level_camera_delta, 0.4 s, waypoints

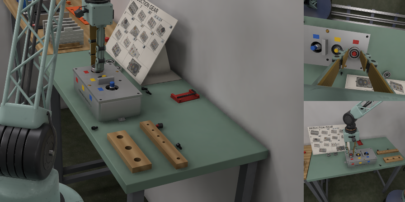R -172 745 1736, 0 100 0, -43 0 90, 45. Base. Camera 869, 2 46 89, 100 -5 0

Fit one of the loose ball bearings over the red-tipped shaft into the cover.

R500508500500500500491 B501500500
